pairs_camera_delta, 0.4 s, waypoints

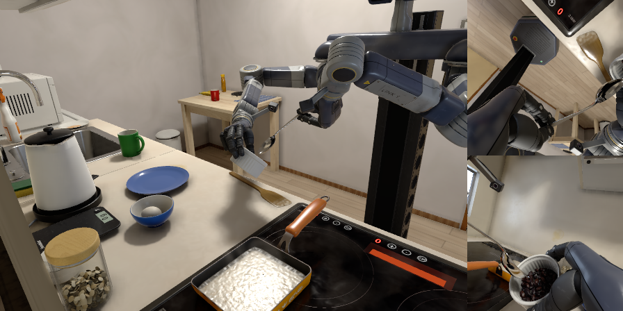R 33 6 800, 17 89 -42, -46 -31 -83, 79, tips 14 -1 126, 23 94 126, 6 92 125, -10 43 56, -22 42 51. L 181 -110 805, -42 -10 90, -58 -73 -36, 0, tips 15 -39 123, 24 -50 126, 7 -50 125, -10 -43 55, -22 -42 51. Camera 447, -6 -92 -38

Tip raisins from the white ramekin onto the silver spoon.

R: position x=+0 y=-1 z=-2 grip=-15 thumb thumb_x=+4 thumb_y=+46 thumb_z=-4 index index_x=-1 index_y=-24 index_z=+0 middle middle_x=+0 middle_y=-23 middle_z=-4 ring ring_x=+0 ring_y=+0 ring_z=+0 little little_x=+1 little_y=-1 little_z=+1 | L: position x=-2 y=+3 z=+0 thumb thumb_x=+3 thumb_y=-38 thumb_z=-22 index index_x=-7 index_y=+22 index_z=-11 middle middle_x=-3 middle_y=+19 middle_z=-12 ring ring_x=+0 ring_y=+1 ring_z=+1 little little_x=+0 little_y=+0 little_z=+0
